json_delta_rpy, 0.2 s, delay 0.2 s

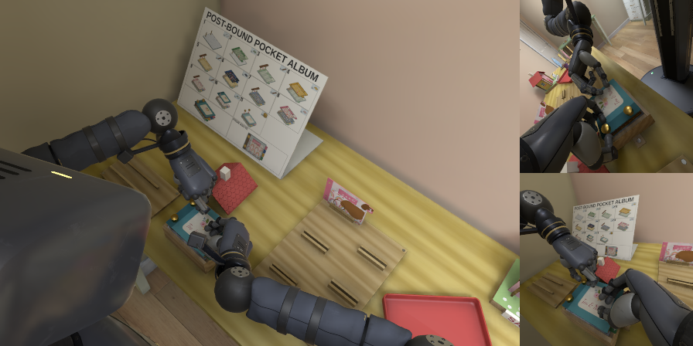R 406 103 89, 8 70 -71, 100 -9 1, 8, tips 15 35 124, 23 58 126, 6 58 125, -10 40 66, -21 39 60. L 468 180 68, -1 1 -100, 35 94 0, 13, tips 18 -27 106, 17 -66 108, 6 -44 64, -9 -41 57, -22 -41 52. Base. Camera 61 -177 896, 54 26 -80, 45 -89 2

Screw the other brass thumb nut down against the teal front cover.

{"right": {"grip": 0.09}, "left": {"position": {"x": 0.0, "y": 0.6, "z": -0.1}, "rotation": {"roll": 0.2, "pitch": 0.1, "yaw": 20.8}, "grip": 0.12, "index": {"index_x": 0.0, "index_y": 1.4, "index_z": -0.2}, "middle": {"middle_x": 0.0, "middle_y": 0.0, "middle_z": 1.7}, "ring": {"ring_x": 0.1, "ring_y": 0.8, "ring_z": 1.4}}}
